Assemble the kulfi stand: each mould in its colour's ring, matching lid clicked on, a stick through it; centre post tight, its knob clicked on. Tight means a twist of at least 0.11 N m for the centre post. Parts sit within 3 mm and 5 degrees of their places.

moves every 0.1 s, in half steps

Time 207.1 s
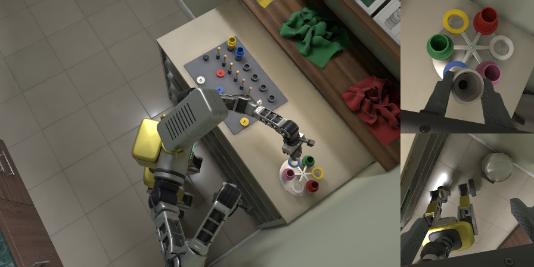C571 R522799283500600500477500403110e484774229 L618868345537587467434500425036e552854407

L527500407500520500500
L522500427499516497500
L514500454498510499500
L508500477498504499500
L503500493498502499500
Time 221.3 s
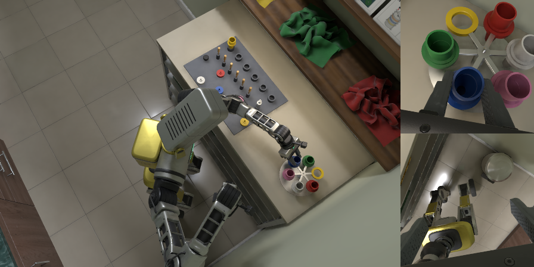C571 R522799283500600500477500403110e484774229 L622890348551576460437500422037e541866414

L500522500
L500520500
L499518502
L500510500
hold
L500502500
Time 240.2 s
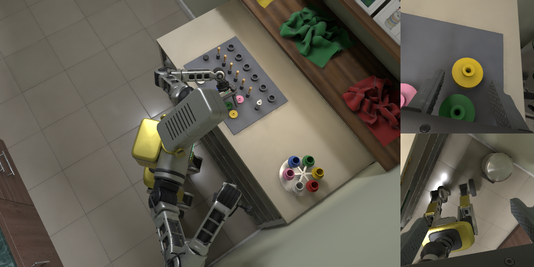C571 R522799283500600500477500403110e484774229 L544905422536571440415500448059e453858446

L517532472
L511520481
L504510491
hold
hold
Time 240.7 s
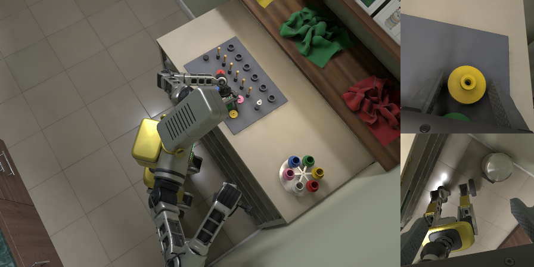C571 R522799283500600500477500403110e484774229 L547910417536571440415500448059e456861445

L502500501500500500474
hold
hold
hold
L500496500
L504484495
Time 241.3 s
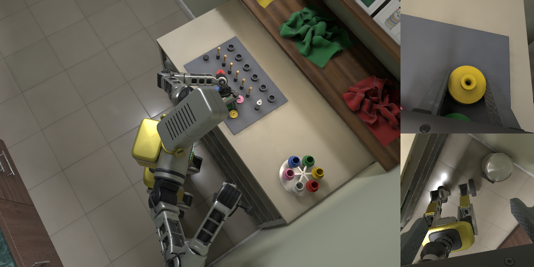C571 R522799283500600500477500403110e484774229 L547910418536571440415500448046e456861445

L516472490
L542468471501496498500
L565470453500492500500
L579470441500492500500
L584470439500492500500
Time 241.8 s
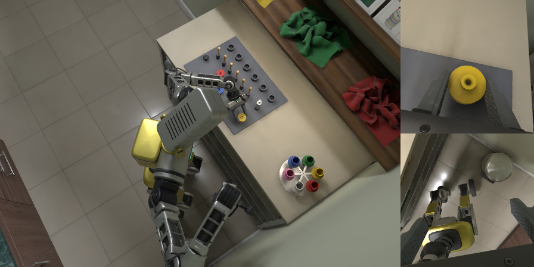C571 R522799283500600500477500403110e484774229 L560902408539571441417500445046e467863449

L584470439499490497500e588528500
L584472439499490497500e591528493
L584472439500490500500e597524489
L584472439500490500500e601520480
L584472439500492500500e599520470
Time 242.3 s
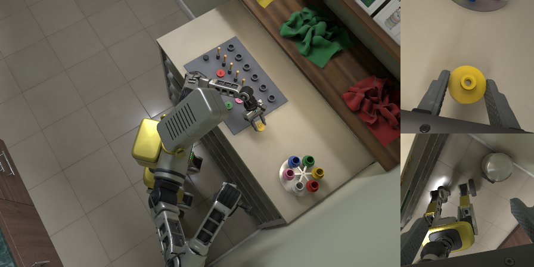C571 R522799283500600500477500403110e484774229 L583895392544571445422500438046e492869447

L584472439500492500500e598518459
L584472439500490500500
L584472439498490499500
L585476438498490499500
L585480438500490500500
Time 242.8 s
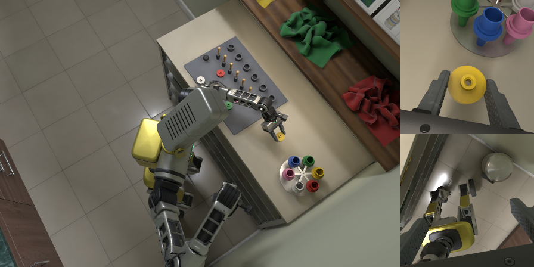C571 R522799283500600500477500403110e484774229 L606887376548571449427500431046e518872434

L586482436500490500500
L586484436500492500500e576490420
L586488436500492500500
L587492434500492500500
L587496434501492498500
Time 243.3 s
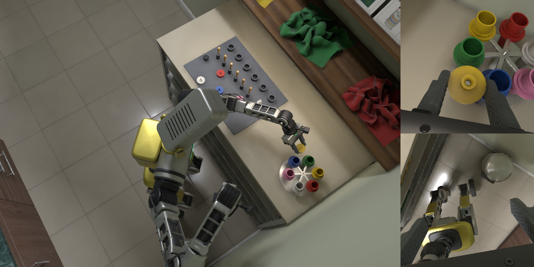C571 R522799283500600500477500403110e484774229 L630883360552571453433500425046e539867414

L583500437501492498500
L568500447500494500500
L551500459498496499500
L531502475
L516504485500498500500
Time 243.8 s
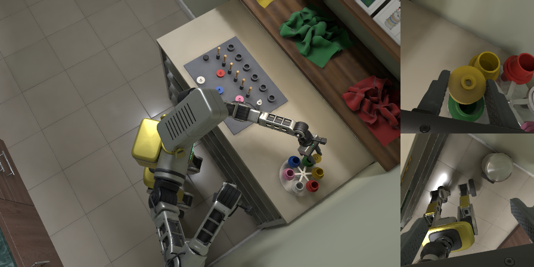C571 R522799283500600500477500403110e484774229 L646883348555571455437500422046e550857399

hold
L500502496
hold
hold
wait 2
L506502481
